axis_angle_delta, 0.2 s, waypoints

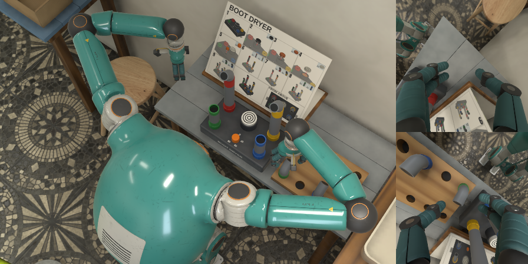R 353 -240 150, 0 0 -100, -63 77 0, 62, tips 0 -40 145, 12 39 146, -12 39 147. L 412 288 152, 0 -1 -100, 76 65 -1, 50, tips 0 34 145, 12 -33 146, -12 -33 147. Base. Camera -292 -485 1701, 31 32 -89, 63 -77 -6

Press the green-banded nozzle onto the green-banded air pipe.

right position: 0.0 0.0 -0.8; rotation: -0.04 -0.04 1.00 1.9; gripper: 6.2; thumb: 0.0 0.0 0.0; index: 0.0 0.0 0.0; middle: 0.0 0.0 0.0
left position: 0.0 0.0 0.0; gripper: 5.0; thumb: 0.0 0.1 0.0; index: 0.0 0.0 0.0; middle: 0.0 0.0 0.0
base: 0.0 0.0 0.0
